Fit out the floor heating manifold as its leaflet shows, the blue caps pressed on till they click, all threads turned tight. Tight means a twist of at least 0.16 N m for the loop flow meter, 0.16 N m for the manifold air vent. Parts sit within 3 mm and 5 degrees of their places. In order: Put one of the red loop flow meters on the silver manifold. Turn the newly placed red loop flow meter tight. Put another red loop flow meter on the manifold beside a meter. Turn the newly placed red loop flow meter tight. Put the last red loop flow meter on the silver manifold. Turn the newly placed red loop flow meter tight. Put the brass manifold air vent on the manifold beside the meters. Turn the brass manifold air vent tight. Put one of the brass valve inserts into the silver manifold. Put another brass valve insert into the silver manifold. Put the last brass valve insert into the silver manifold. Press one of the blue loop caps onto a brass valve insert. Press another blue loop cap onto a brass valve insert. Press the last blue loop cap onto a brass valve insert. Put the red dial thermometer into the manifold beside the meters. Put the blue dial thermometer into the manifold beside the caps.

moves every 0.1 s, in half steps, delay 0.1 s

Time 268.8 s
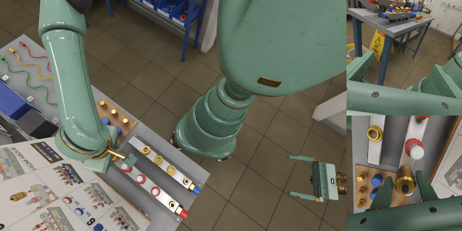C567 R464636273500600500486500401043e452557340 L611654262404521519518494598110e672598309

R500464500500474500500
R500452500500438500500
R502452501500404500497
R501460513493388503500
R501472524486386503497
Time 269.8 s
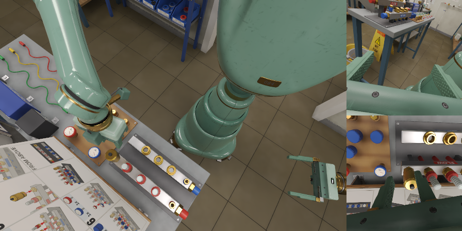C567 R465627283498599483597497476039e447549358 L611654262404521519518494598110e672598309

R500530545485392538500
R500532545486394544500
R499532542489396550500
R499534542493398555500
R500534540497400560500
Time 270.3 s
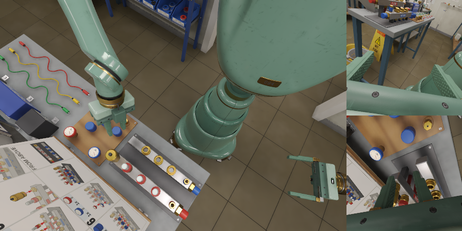C567 R465635294491593465569532565034e446545370 L611654262404521519518494598110e673598309

R497534541501402565500
R497534538504408567500
R497536538510412570500
R496538536515414574500e505528492
R498538529517422573500
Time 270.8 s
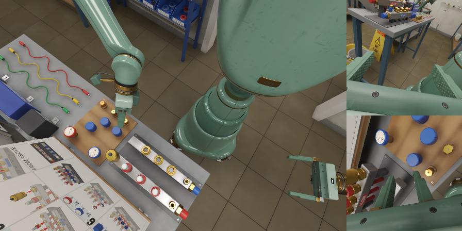C567 R464646306474583451462538584034e448549372 L611654262404521519518494598110e673598309

R496532521517434566500
R497526515515454547500
R498518506511472531500
R501510503506486516500
hold
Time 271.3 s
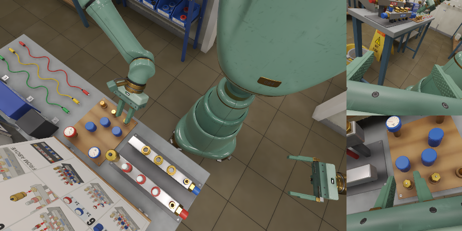C567 R464653310462575446419501558034e449556370 L611654262404521519518494598110e673598309

hold
hold
R498514499
R499528497
R499532497
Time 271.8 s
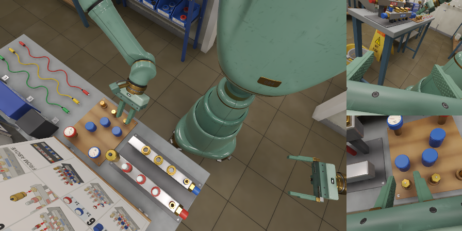C567 R464656309462575446418500558034e450558369 L611654262404521519518494598110e672598309

R500526500
R502516501
hold
hold
R500498500500500500466
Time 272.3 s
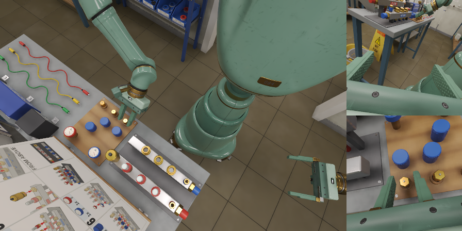C567 R464660309462575446418500558034e451561368 L611654262404521519518494598110e673598309

hold
hold
hold
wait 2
R502478497
R511456490
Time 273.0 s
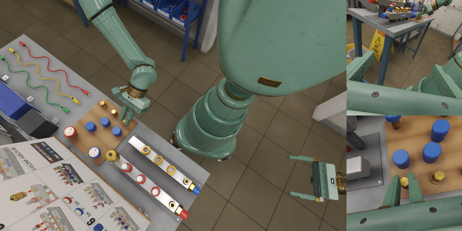C567 R464660309462575446418500558015e451561368 L611654262404521519518494598110e672598309

R534448472
R562452452
R578460438
R583468434500502500500e517544447
R583474434
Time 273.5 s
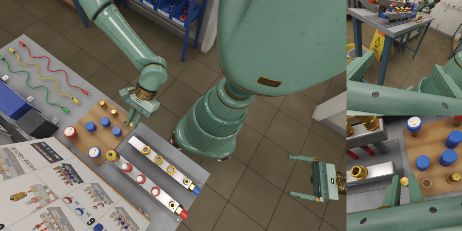C567 R475648300462575446418500558015e451562365 L611654262404521519518494598110e672598309

R584476433
R584478433
R584478433500500500500
R583480434
R579482439
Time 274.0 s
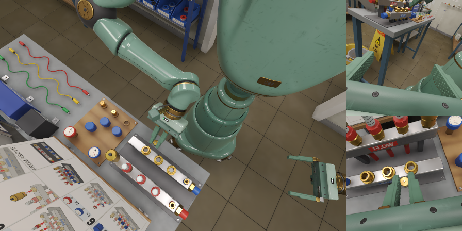C567 R497642283461575446419499558015e460576348 L611654262404521519518494598110e673598309

R565486451501500498500
R546488465e533516459
R528492478
R518496487
hold
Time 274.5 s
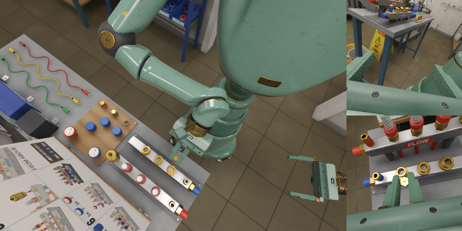C567 R512639271462576447419499558015e471584336 L611654262404521519518494598110e672598309

R501498498
hold
hold
R491498485
R482500469499500502500
R478506467
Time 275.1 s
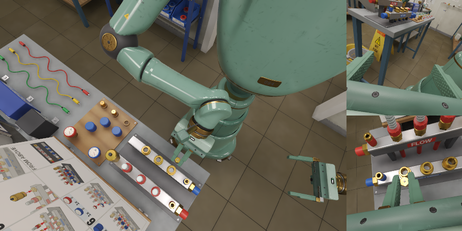C567 R511638268462575447419499558015e472583334 L611654262404521519518494598110e672598309

R483514475
R490520486
R498524496
R499526502
R499524502
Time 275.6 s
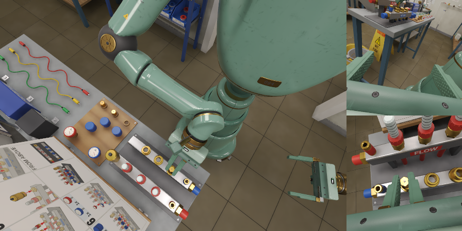C567 R508643263461575447419499558015e473583333 L611654262404521519518494598110e672598309

R499514502
hold
hold
hold
hold
R500500500498500499510
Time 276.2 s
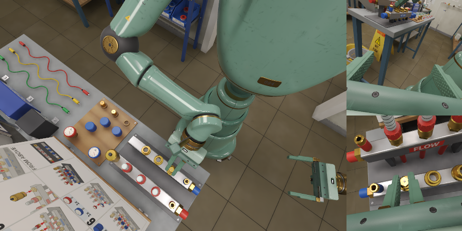C567 R508646263461575447418499558015e473583333 L611654262404521519518494598110e672598309

hold
R502500501500500500500
hold
hold
hold
R495476504
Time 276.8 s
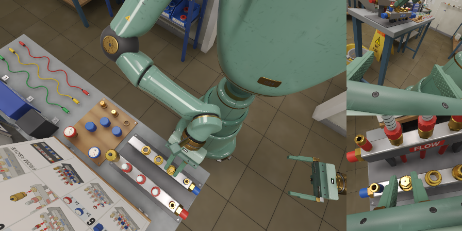C567 R508646263462575446418500558025e473584333 L611654262404521519518494598110e672598309

R488458511500500500503
R460464536
R434486562
R420502577
R418512580499500502504
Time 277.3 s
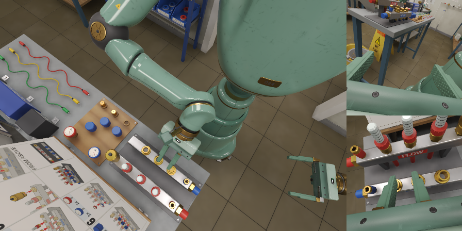C567 R501640270462575446418500558028e465578340 L611654262404521519518494598110e672598309

R419516578
R420520580
R419520578
R419522578
R419522578
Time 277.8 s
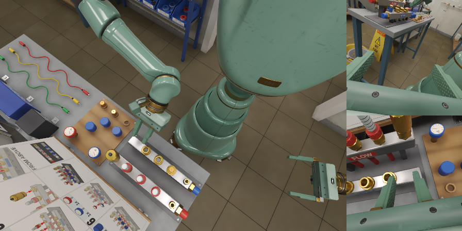C567 R477645293461575446419500558032e451562363 L611654262404521519518494598110e672598309

R419524578
R420524577
R425522573
R439518561
R455514545
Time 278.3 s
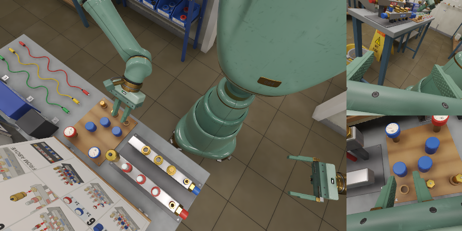C567 R458650311461575446419500558032e448552372 L611654262404521519518494598110e672598309

R470508528
R482504517
R493502507
hold
hold
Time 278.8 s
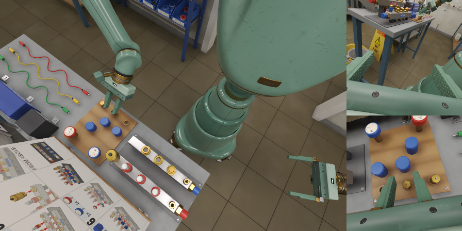C567 R451653318461575446419500558032e448549375 L611654262404521519518494598110e672598309

hold
R503514499
R503528499
R502532501
R502528501e503518485
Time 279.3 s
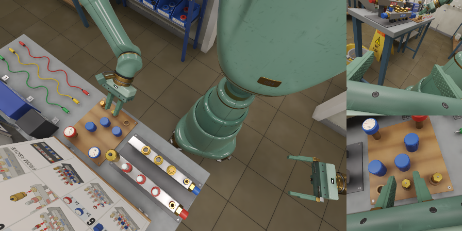C567 R451657318461575446419500558032e449552374 L611654262404521519518494598110e672598309

R500516500
hold
hold
R501498503500500500468
hold
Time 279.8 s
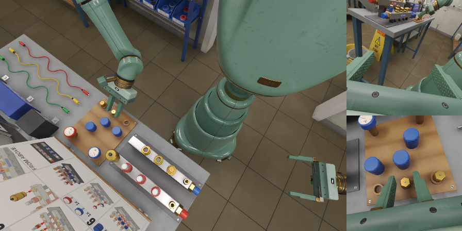C567 R451660318461575446419500558032e449554372 L611654262404521519518494598110e673598309

R500500500
hold
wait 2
R504478498
R511456490
R537446469
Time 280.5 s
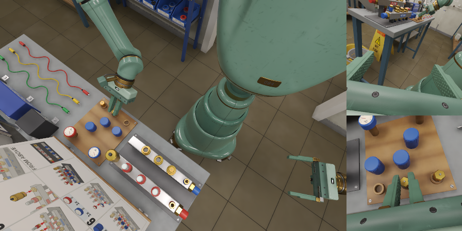C567 R452658318461575446419500558015e449553373 L611654262404521519518494598110e673598309

R562450447
R578460434
R583468430
R583472430
R583474430
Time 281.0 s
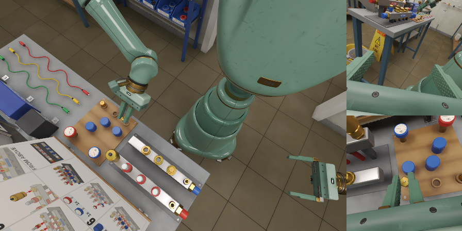C567 R467646305461575446419500558015e449555369 L611654262404521519518494598110e673598309

R586476429
R586478429e531558434
R583480430
R580480435
R564484448
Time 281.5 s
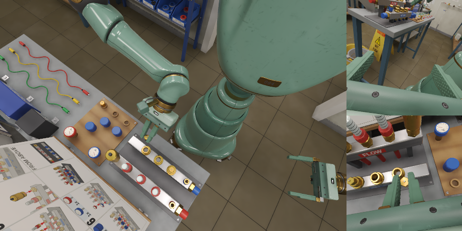C567 R489640286461575446419499558015e456570353 L611654262404521519518494598110e672598309

R548488462
R530494476
R519496486
R507498493
R504498498
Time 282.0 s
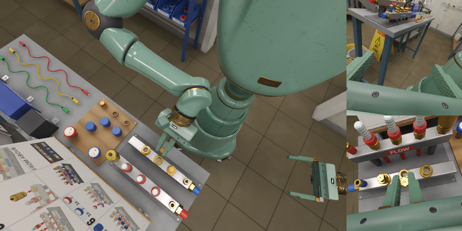C567 R501638277461575446418499558015e463578344 L611654262404521519518494598110e672598309

hold
hold
R487500487
R478502474501502498500
R480510473
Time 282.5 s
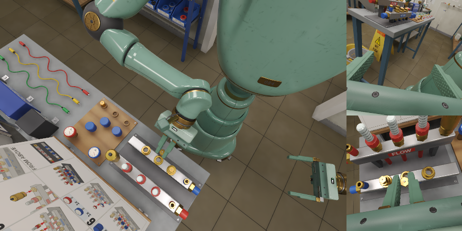C567 R499638274461575446419500558015e463577343 L611654262404521519518494598110e672598309

R487518482
R495524492
R498526499
R499526502
R501522503
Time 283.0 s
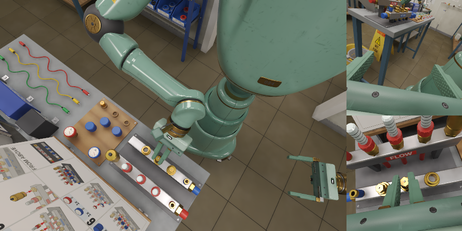C567 R497643271461575447419500559015e464578342 L611654262404521519518494598110e672598309

R502514501
hold
hold
R499500502502500501510
hold
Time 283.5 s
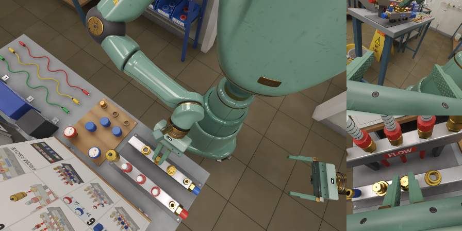C567 R497646272461575447419499559025e465579342 L611654262404521519518494598110e672598309

R500498500
hold
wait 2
R497478505
R487458513500500500503
R459464538
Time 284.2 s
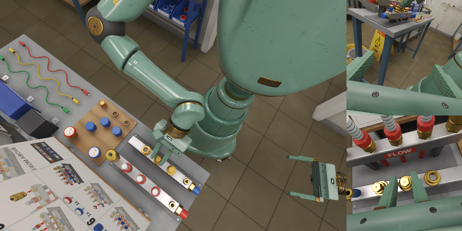C567 R497643272461575447419499559027e463577343 L611654262404521519518494598110e672598309

R433486564e449444557
R419504578
R416510579498500499504
R418516580
R418520580499498502500
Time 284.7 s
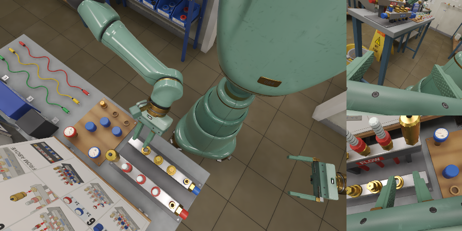C567 R478641290461575447419500559032e451562361 L611654262404521519518494598110e672598309

R416522579
R416522579
R418522580
R419522578
R420522577
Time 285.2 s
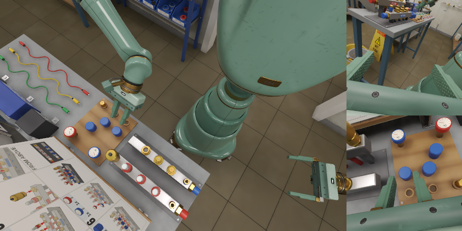C567 R457647310461575446419500558032e448548374 L611654262404521519518494598110e672598309

R424522575
R436518563
R453512548
R469508530
R482504517
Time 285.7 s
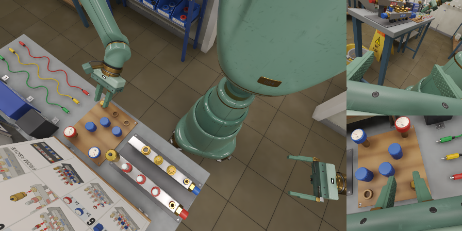C567 R440652326461575446419500558032e447543378 L611654262404521519518494598110e672598309

R493502507
R498500503
hold
hold
R501516498
R504532498
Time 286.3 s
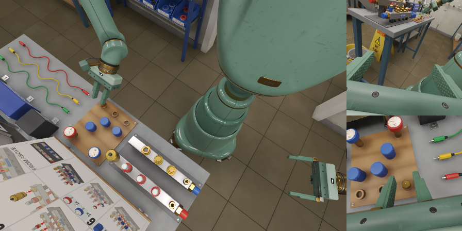C567 R438653328461575446419500558032e448544378 L611654262404521519518494598110e672598309

R503536499
R502528501
R502516501
hold
hold
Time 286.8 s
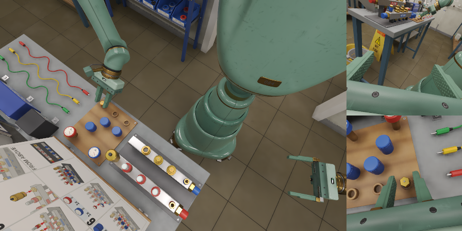C567 R439660328461575446419500558032e448550376 L611654262404521519518494598110e672598309

R500498500500500500468
hold
hold
hold
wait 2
R503476495
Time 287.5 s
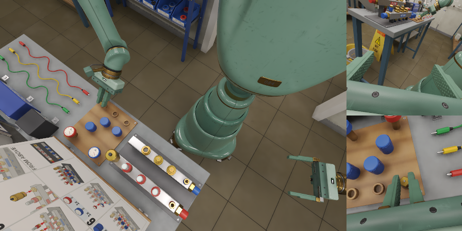C567 R439660328461575446419500558015e448550376 L611654262404521519518494598110e672598309

R512454489
R539448468
R565452447
R579460432
R584468428
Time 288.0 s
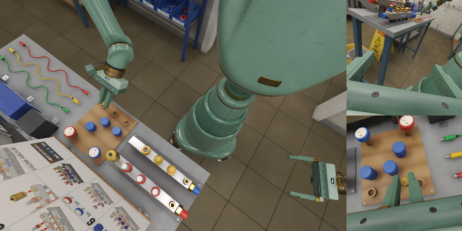C567 R446650321461575446419500558015e447545377 L611654262404521519518494598110e672598309

R586472429e503536466
R588474430
R587476428500500500500
R586480429
R586480429
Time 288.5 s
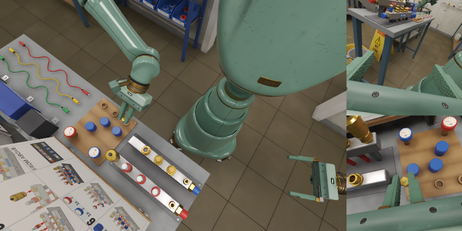C567 R469643303461575446419499558015e449554368 L611654262404521519518494598110e672598309

R582482431
R567484443
R549488460
R532492476
R520496484
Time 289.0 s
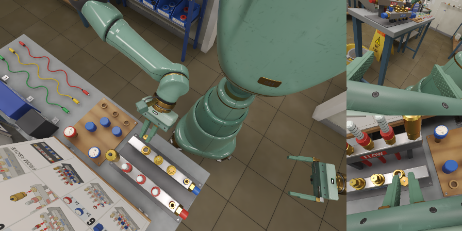C567 R488638287461575446419499558015e455569355 L611654262404521519518494598110e672598309

Re504504486
R503498499
hold
hold
R488498485
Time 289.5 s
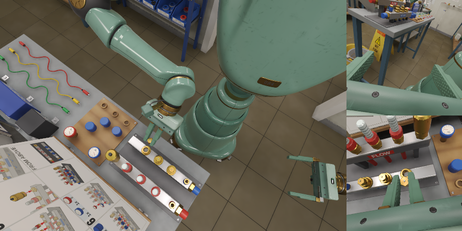C567 R490638285461575446419499558015e456570353 L611654262404521519518494598110e673598309

R476500470
R479510470
R487520482
R494526494500500500500
R498526499
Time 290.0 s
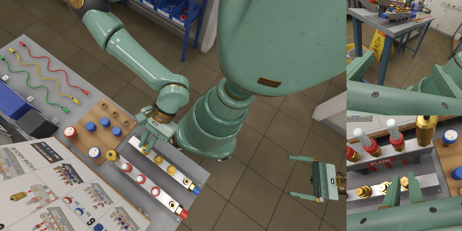C567 R486641280461575446419499558015e456570350 L611654262404521519518494598110e673598309

R502526501
R499522502
R501514503
R502504501
hold
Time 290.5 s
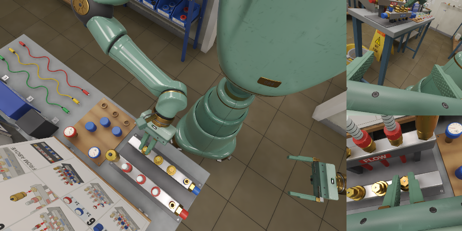C567 R486646280461575446419499558015e458572350 L611654262404521519518494598110e673598309

hold
R500500500501500498510
hold
hold
hold
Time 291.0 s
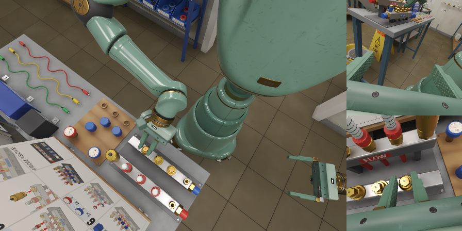C567 R486646280461575447419499558025e457572350 L611654262404521519518494598110e673598309

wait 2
R496480502
R490462508499502502514
R462466526499504502500
R433486545500506500512
R417510556498506499500
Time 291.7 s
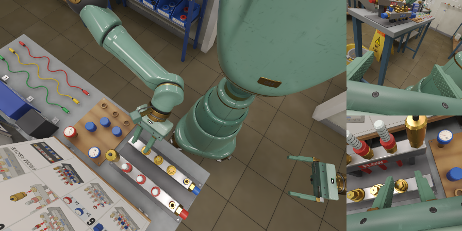C567 R479641285460575448420499560049e453565356 L611654262404521519518494598110e673598309

R416528557497508501500
R423540553499508502500
R432546547500506500500
R448542536500504500500
R465532525500504500500
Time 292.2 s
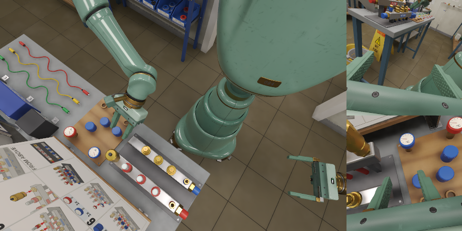C567 R461650297457574449424500565049e450560364 L611654262404521519518494598110e673598309

R478522516
R487514509
R495506504
hold
hold
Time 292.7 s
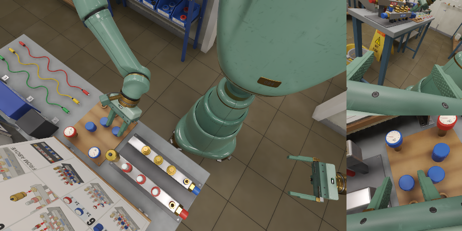C567 R457654300456574450425500566049e450560366 L611654262404521519518494598110e673598309

hold
R502520501
R499540502e511524483
R499546502
R500536500
R503522502
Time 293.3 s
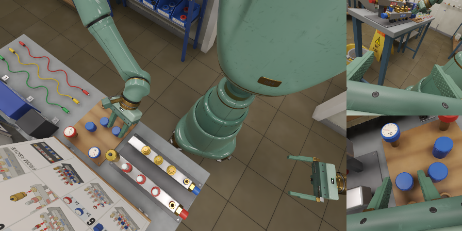C567 R456662300456574450425500566049e453565363 L611654262404521519518494598110e672598309

R502506501
hold
R500498500500500500460
R500500500500500500460
R500500500500500500460
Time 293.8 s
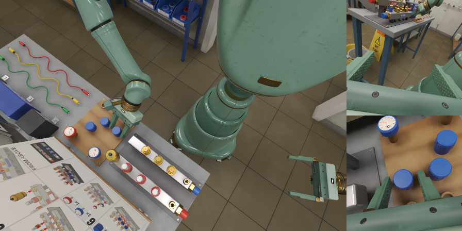C567 R457663300456574450425500566049e453566363 L611654262404521519518494598110e672598309

R500498500500500500490
R500498500500500500490
R500500500500500500490
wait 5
R503474499500498500500
R508448498500494500500
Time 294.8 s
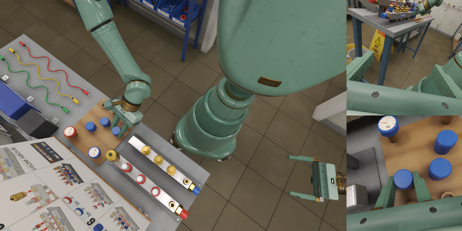C567 R457663300456574450425500566032e452565363 L611654262404521519518494598110e672598309

R528428487500488500500
R550420475499482502500
R570426464499478502500
R585438460500478500500
R594452453500478500500
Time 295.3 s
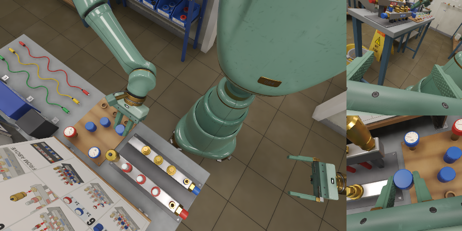C567 R469645294463574444416499554032e450558364 L611654262404521519518494598110e672598309

R599464454500478500500
R602474452500476500500e515534450
R604482453500476500500
R602492452500478500500
R597500456500480500500
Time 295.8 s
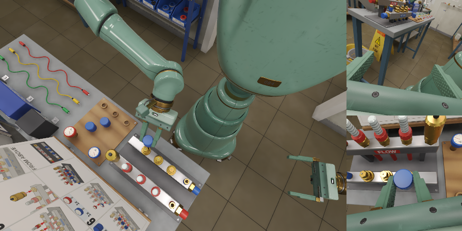C567 R492637283474574438407499538032e453565355 L611654262404521519518494598110e673598309

R579504465500484500500
R558506476498488499500
R536506485499492497500
R520504491501494498500
R509502497
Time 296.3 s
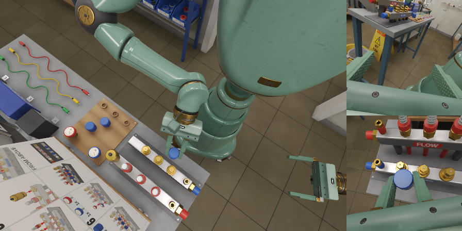C567 R511638275483574435403499525032e461574344 L611654262404521519518494598110e673598309

hold
hold
hold
R496498483
R492496464
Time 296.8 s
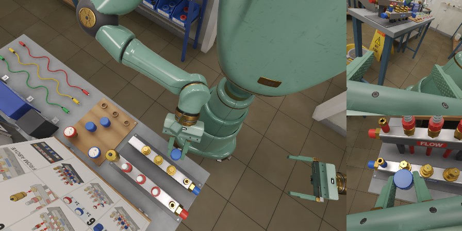C567 R512639273484575435403499524032e461575343 L611654262404521519518494598110e672598309

R488496452
R487500454498500499500
R492512469
R497522486
R499528497
